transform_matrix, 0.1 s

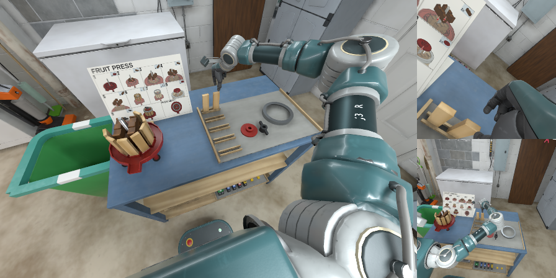R 691 -261 173, -1 0 -100, 100 0 -1, 19, tips 15 23 124, 15 71 126, 6 43 74, -10 40 66, -21 39 59. Base. Head -18 55. Camera 122 -28 592, 54 -18 -82, -32 -95 0
matrix: 0.000 1.000 -0.007 0.691 1.000 0.000 -0.002 -0.261 -0.002 -0.007 -1.000 0.173; gripper: 0.019; thumb: 0.015 0.023 0.124; index: 0.015 0.071 0.126; middle: 0.006 0.043 0.074; ring: -0.010 0.040 0.066; little: -0.021 0.039 0.059
base: 0.000 0.000 0.000
head: -0.322 0.962

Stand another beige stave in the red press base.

matrix: 0.008 1.000 -0.006 0.693 1.000 -0.008 -0.007 -0.263 -0.007 -0.006 -1.000 0.166
head: -0.321 0.961
